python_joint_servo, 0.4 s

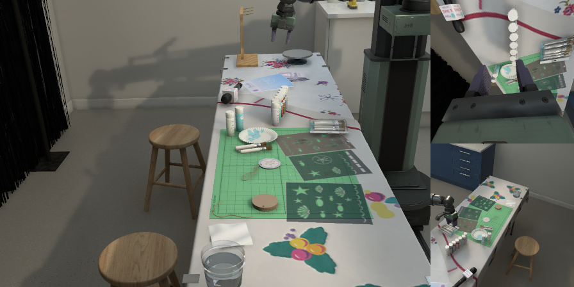R joints 73 107 107 -5 -83 -60, 221 -613 1073, -5 -14 -99, 21 97 -15, 50. Torso joints 784. Base. Camera 2231 -740 1551, -90 -8 -43, -6 100 -5
arm.servo_j([1.272, 0.107, 0.107, -0.094, -1.455, -1.047])
arm.gripper.move(0.050)
torso.move(0.784)
base.move(0.000, 0.000, 0.000)

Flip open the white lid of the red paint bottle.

arm.servo_j([1.200, 0.112, 0.112, -0.101, -1.432, -0.937])
